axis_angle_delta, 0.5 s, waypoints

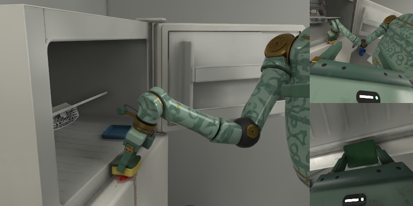R 546 -360 -7, 29 -31 -91, -70 -71 1, 81. L 384 116 277, -28 -94 -19, -96 27 4, 110. Camera 880 424 365, -47 -85 -22, -88 48 0

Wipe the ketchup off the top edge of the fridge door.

right position: 6.0 6.0 0.2; rotation: 0.07 -0.93 0.37 0.2; gripper: 8.0
left position: 0.0 0.0 0.0
